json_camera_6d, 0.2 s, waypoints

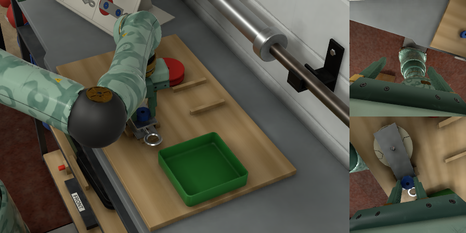R -69 -9 1262, 1 73 69, 96 -21 21, 31. L -389 -317 1400, -2 74 67, 50 58 -64, 110. Camera 909, 2 -74 -67
{"right": {"position": [-0.069, -0.009, 1.262], "rotation": [-0.296, -0.655, 0.695, 0.955, -0.212, 0.207], "gripper": 0.031}, "left": {"position": [-0.389, -0.317, 1.400], "rotation": [0.865, -0.326, 0.383, 0.502, 0.585, -0.637], "gripper": 0.110}}

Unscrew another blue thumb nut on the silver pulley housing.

{"right": {"position": [-0.070, -0.009, 1.264], "rotation": [-0.722, -0.464, 0.513, 0.692, -0.503, 0.518], "gripper": 0.021}, "left": {"position": [-0.389, -0.317, 1.400], "rotation": [0.864, -0.326, 0.382, 0.502, 0.584, -0.637], "gripper": 0.110}}
